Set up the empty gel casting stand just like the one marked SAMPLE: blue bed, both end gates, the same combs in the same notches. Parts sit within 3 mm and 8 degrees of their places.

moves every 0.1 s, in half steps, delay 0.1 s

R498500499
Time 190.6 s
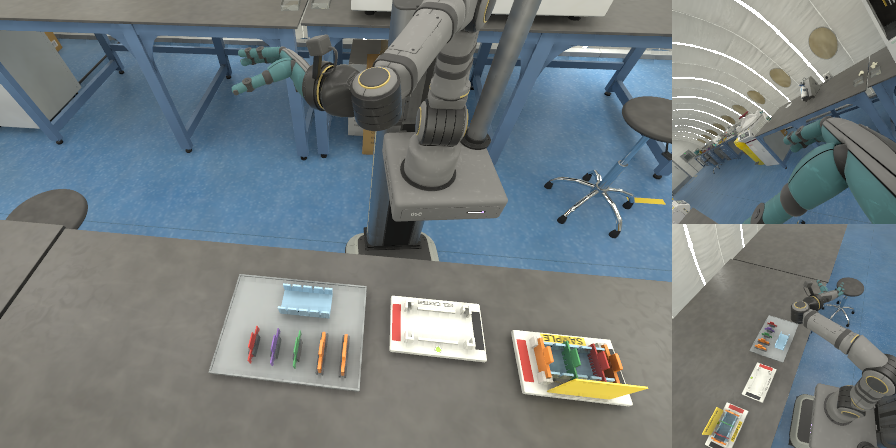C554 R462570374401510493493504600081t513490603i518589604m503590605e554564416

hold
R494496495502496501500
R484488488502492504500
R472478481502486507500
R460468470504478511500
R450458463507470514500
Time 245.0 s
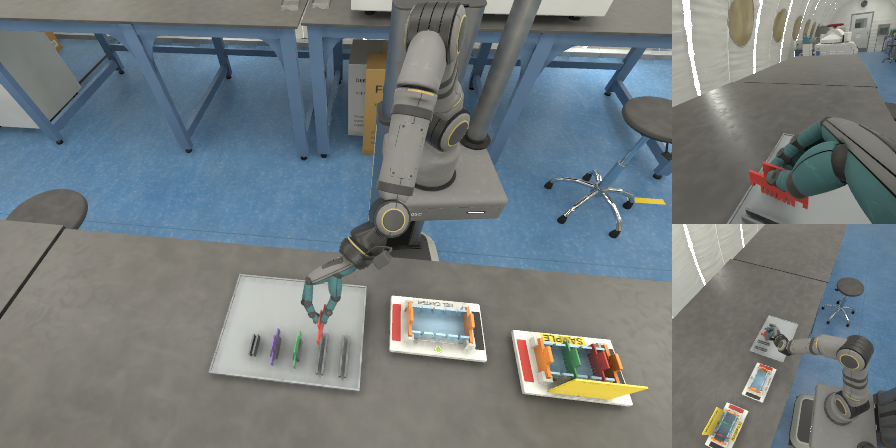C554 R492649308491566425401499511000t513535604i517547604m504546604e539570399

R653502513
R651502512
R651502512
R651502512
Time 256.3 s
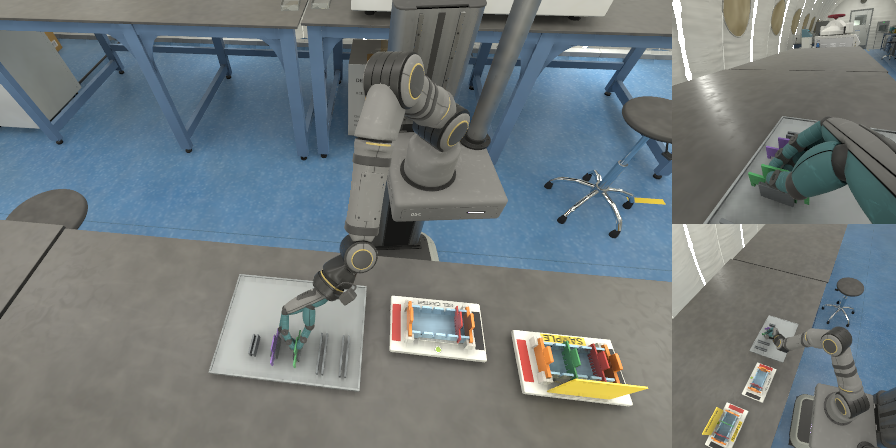C554 R476670303492567426401500512000t513534604i518545604m504546603e522584388

R500496500
R500476500
R501452498
R503424500
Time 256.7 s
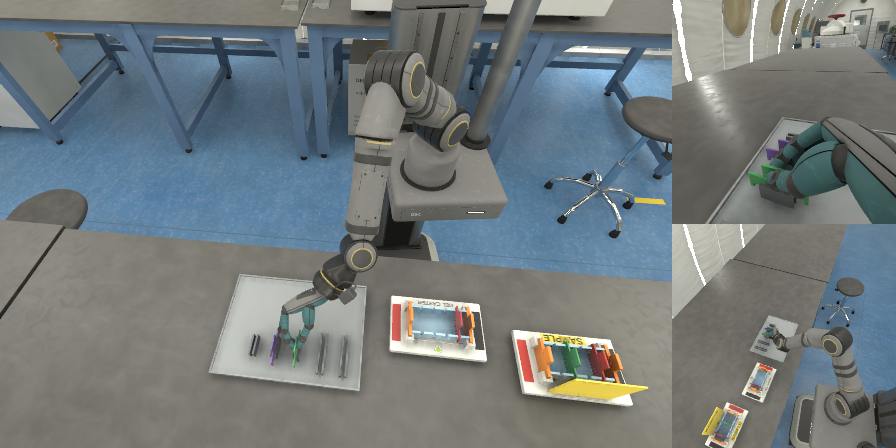C554 R476668303492567426401500512000t513534604i518546605m504546604e523583388

R510408501
R533406505
R563414510
R599440517
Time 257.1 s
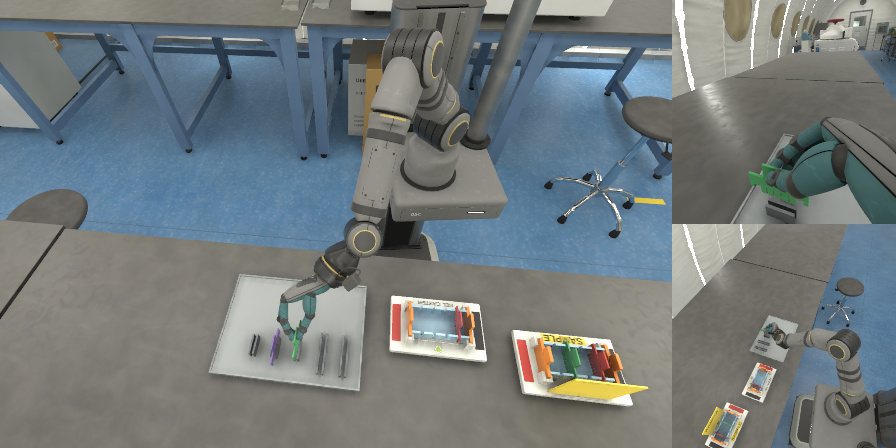C554 R479655303491567426401500512000t513534604i518546605m504546604e530576392

R626466522
R642486525
R649496526
R652500526
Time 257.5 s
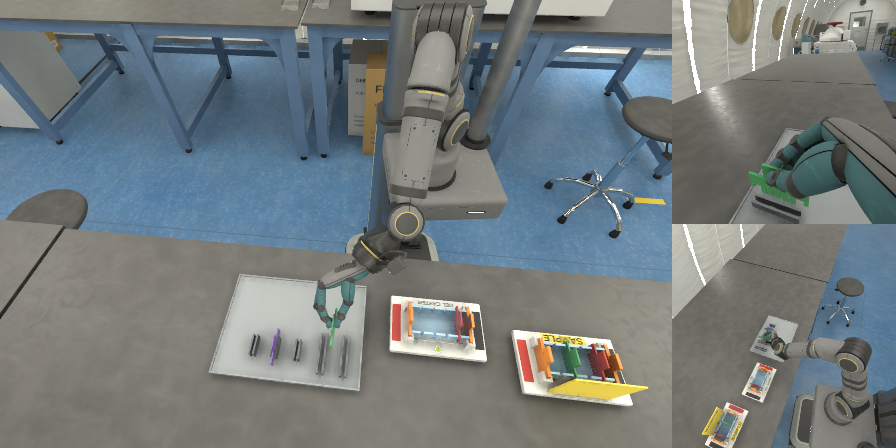C554 R498649307491567426401500512000t513534604i518546605m504546604e541569397

R654502527
R652502529
R651502527
R647502526
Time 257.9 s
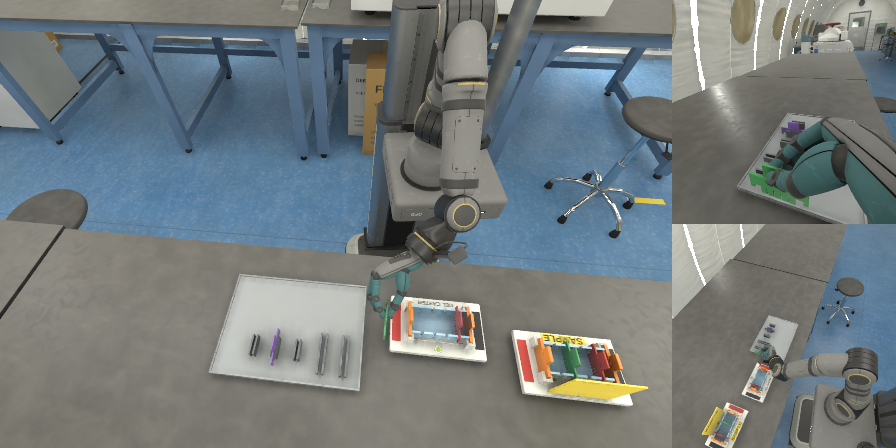C554 R522649311491567426401500512000t513534604i518546605m504546604e551566401

R638504524
R608516519
R572526512e495508472
R537524506e488508474
